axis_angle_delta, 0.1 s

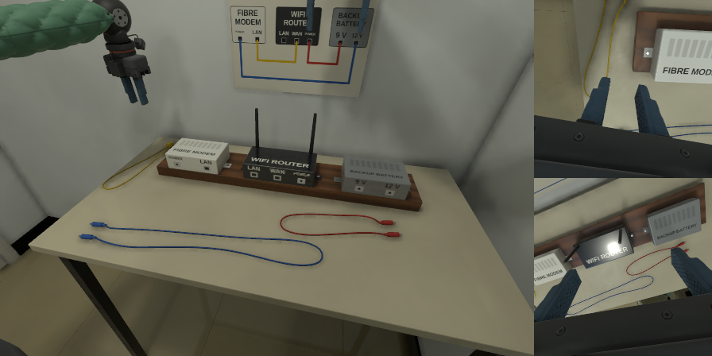R 879 125 429, 0 0 -100, 0 -100 0, 110. L 730 646 237, 4 0 -100, -6 -100 0, 32. Camera 145 36 500, 76 27 -59, 34 -94 0

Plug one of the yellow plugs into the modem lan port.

right position: 0.0 0.0 0.0; rotation: 0.79 -0.60 -0.09 0.1
left position: 4.6 0.2 -4.0; rotation: -0.01 -0.71 -0.70 2.1
